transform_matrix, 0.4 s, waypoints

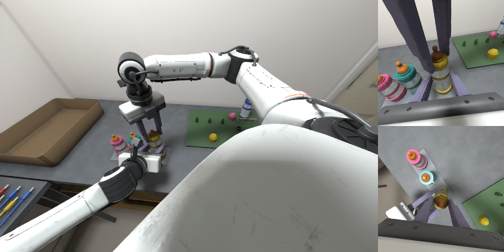R 449 -200 151, 2 -1 -100, -7 -100 1, 48. L 449 -199 76, 49 -66 -57, -81 -59 0, 53. Base. Head -47 45. Camera 125 -59 531, 48 -51 -71, -73 -68 0
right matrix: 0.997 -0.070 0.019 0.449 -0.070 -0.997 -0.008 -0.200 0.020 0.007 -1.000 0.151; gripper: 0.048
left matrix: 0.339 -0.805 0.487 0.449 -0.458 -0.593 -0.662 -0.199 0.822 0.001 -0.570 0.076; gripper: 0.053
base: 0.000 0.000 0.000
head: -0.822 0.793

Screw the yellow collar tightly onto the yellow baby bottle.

right matrix: 0.657 -0.754 0.016 0.450 -0.754 -0.657 -0.003 -0.200 0.012 -0.010 -1.000 0.151; gripper: 0.044
left matrix: 0.340 -0.807 0.483 0.449 -0.461 -0.591 -0.662 -0.199 0.820 0.002 -0.573 0.076; gripper: 0.046
head: -0.820 0.793
